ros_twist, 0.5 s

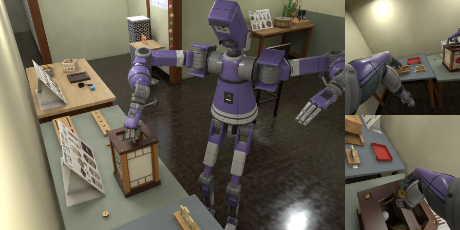R 536 -284 311, -1 -1 -100, 100 9 -1, 31, tips 15 24 124, 24 69 125, 6 69 125, -10 40 65. L 288 400 491, 17 -38 -91, -95 20 -26, 96, tips 15 12 123, 21 -106 124, 4 -106 125, -13 -107 122. Base. Camera 1410 438 1095, -74 -44 -51, -50 87 -2

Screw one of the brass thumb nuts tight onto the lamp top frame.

right_twist: {linear: {x: 0.000, y: 0.000, z: 0.001}, angular: {x: 0.01, y: 0.00, z: 1.33}}
right_gripper: {position: 0.030}
right_thumb: {thumb_x: 0.000, thumb_y: 0.000, thumb_z: 0.000}
right_index: {index_x: 0.000, index_y: -0.003, index_z: 0.000}
right_middle: {middle_x: 0.000, middle_y: -0.004, middle_z: 0.000}
right_ring: {ring_x: 0.000, ring_y: 0.000, ring_z: 0.000}
left_twist: {linear: {x: 0.000, y: 0.000, z: 0.000}, angular: {x: 0.00, y: 0.00, z: 0.00}}
left_gripper: {position: 0.096}
left_thumb: {thumb_x: 0.000, thumb_y: 0.000, thumb_z: 0.000}
left_index: {index_x: 0.000, index_y: 0.000, index_z: 0.000}
left_middle: {middle_x: 0.000, middle_y: 0.000, middle_z: 0.000}
left_ring: {ring_x: 0.000, ring_y: 0.000, ring_z: 0.000}
cmd_vel: {linear: {x: 0.000, y: 0.000}, angular: {z: 0.000}}
